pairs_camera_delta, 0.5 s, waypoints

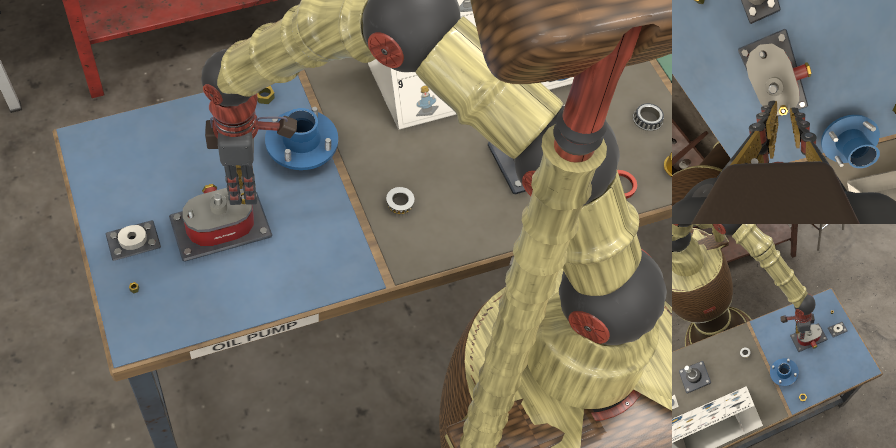R -155 -61 1727, -1 54 84, -3 -84 54, 21. Camera 1517, 1 -54 -84

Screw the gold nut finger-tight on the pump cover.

position x=+0 y=+4 z=+5 rotation rx=+0.5 ry=-36.8 rz=-57.1
